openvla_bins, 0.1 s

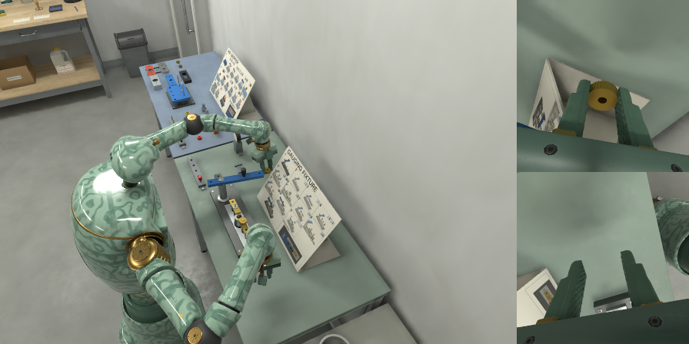R 10 335 1130, 2 70 71, -96 20 -18, 38. L 41 -10 1624, 16 82 55, 82 -42 40, 27. Base. Camera 1252, -2 -70 -71

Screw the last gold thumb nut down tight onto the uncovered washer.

128 128 128 128 128 128 88 127 120 115 128 119 118 2 128 128 128
